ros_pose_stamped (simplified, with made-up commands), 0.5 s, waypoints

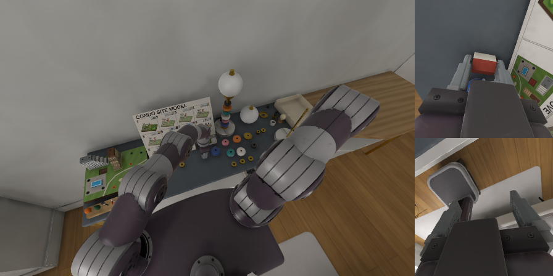R 139 -390 139, 1 -1 -100, -26 -97 0, 94. L 447 -161 24, 0 0 -100, 100 -10 0, 46. Base. Camera 9 -27 874, 52 -19 -83, -34 -94 0
right_pose: {position: {x: 0.1394, y: -0.3895, z: 0.1392}, orientation: {x: 0.992, y: -0.129, z: 0.003, w: 0.003}}
right_gripper: {position: 0.0940}
left_pose: {position: {x: 0.4474, y: -0.1606, z: 0.0237}, orientation: {x: 0.741, y: 0.671, z: 0.000, w: 0.003}}
left_gripper: {position: 0.0458}
base: {forward: 0.0000, left: 0.0000, turn_left: 0.000}

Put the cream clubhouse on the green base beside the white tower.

right_pose: {position: {x: 0.1392, y: -0.3897, z: 0.1391}, orientation: {x: 0.992, y: -0.129, z: 0.003, w: 0.002}}
left_pose: {position: {x: 0.4474, y: -0.1608, z: 0.0212}, orientation: {x: 0.741, y: 0.671, z: 0.000, w: 0.004}}
base: {forward: 0.0000, left: 0.0001, turn_left: 0.000}
